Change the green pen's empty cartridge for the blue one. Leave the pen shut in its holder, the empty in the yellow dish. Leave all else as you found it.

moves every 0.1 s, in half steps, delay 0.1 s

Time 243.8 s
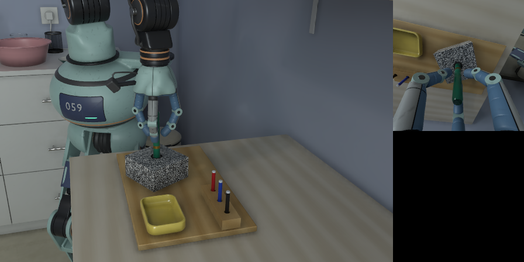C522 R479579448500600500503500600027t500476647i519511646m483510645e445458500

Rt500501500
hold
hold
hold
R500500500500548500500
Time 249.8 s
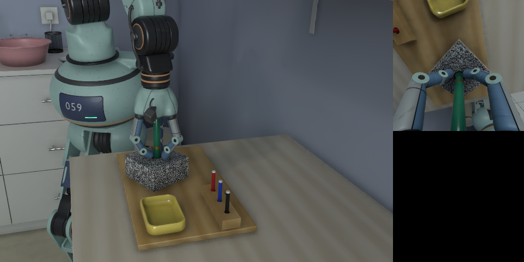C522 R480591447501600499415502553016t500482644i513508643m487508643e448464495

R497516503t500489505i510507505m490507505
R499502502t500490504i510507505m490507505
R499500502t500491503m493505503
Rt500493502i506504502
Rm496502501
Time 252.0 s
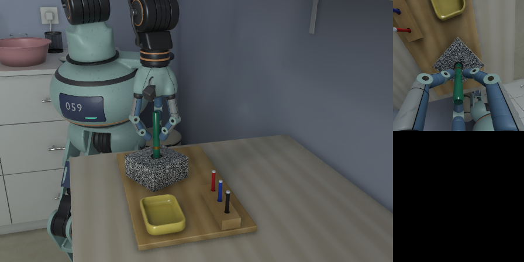C522 R479580448500600500415500553017t500484647i515509647m486508647e446458500

R500500500498498499500t500505500i496497500m505497500
Rt500501500i499499500m502499499
R500500500500500500500t500505497i492496496m508495495
R500502500t500510494i486492491m514492490
Rt500513493i483491489m517490489
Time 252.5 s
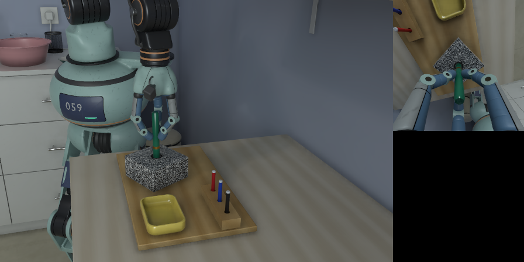C522 R479580447500600500415500552010t500487647i513507647m490506647e445458500

Ri484491490m516491490
hold
R500500500500490500500
R500500500500476500500
R500500500500468500500
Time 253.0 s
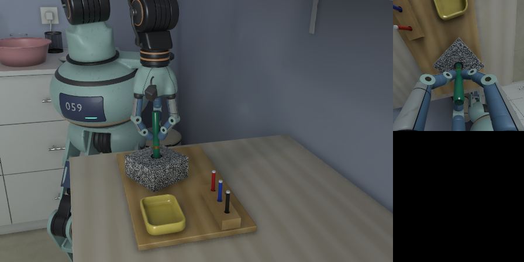C522 R479580447500600500412500547009t500487646i512507646m490506646e446458500

R500500500500466500500
R500500500500476500500
R500500500500490500500
hold
hold
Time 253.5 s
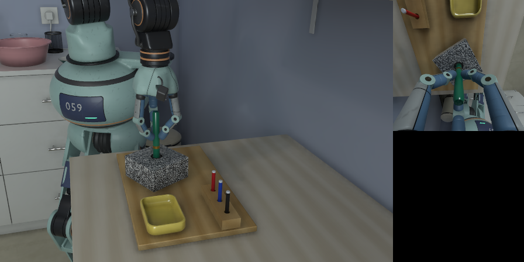C522 R479580447500600500404500529009t500487646i512507646m490506646e446458500

R500500500500452500500
R500500500500412500500
R500500500500434500500
hold
hold
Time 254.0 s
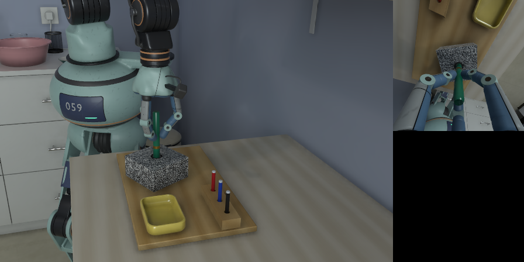C522 R479580447500600500401500486009t500487646i512507646m490506646e446458500

hold
R500500500500450500500
R500500500500400500500
R500500500500384500500
R500500500500382500500
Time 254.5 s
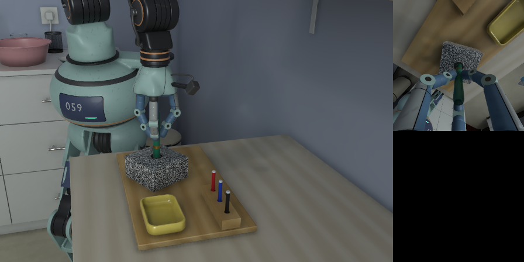C522 R479580447500600500419500442009t500487646i512507646m490506646e446458500

R500500500500382500500
R500500500500382500500
R500500500500382500500
R500500500500382500500
R500500500500382500500
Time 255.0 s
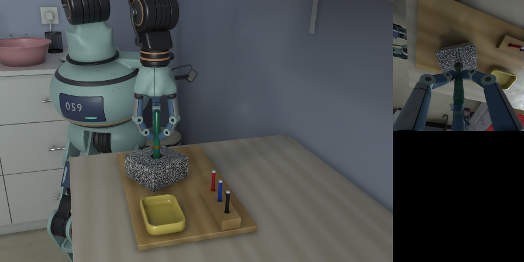C522 R479580447500600500517499401009t500487646i512507646m490506646e446458500

R500500500500380500500
R500500500500382500500
R500500500500384500500
R500500500500382500500
R500500500500382500500
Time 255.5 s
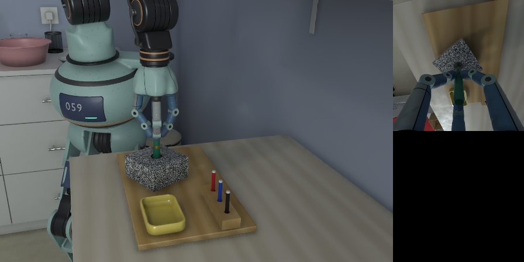C522 R479580447501600500596499473009t500487646i512507646m490506646e445458500

R500500500500382500500t500513493i486491491m515491491
R500500500500380500500
R500500500500382500500
R500500500500382500500
R500500500500382500500
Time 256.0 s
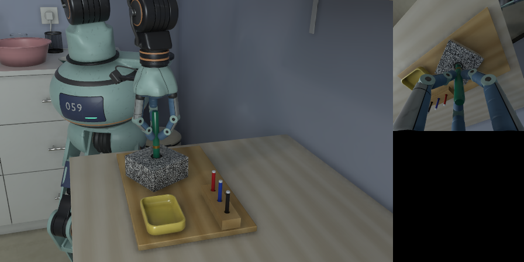C522 R479580447501600500566499575009t500487646i512507646m490506646e445458500

R500500500498390499500
R500500500498432499500
R499500502500476500500
R499500502500496500500
R500500500
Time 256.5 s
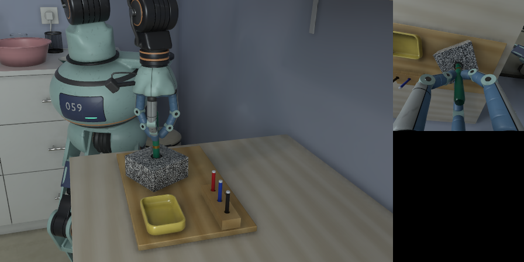C522 R479580448501600500508500600009t500487646i512507646m490506646e445458500

Rt500510495i489493493m511493493
Rt500503498i496497498m504498498
Rt500499500i501500500m499501500
Rt500497500i503501500m497501500
R500502500500506500500t500495500i504502500m496502500
R500504500500546500500t500491500i508505500m491505500
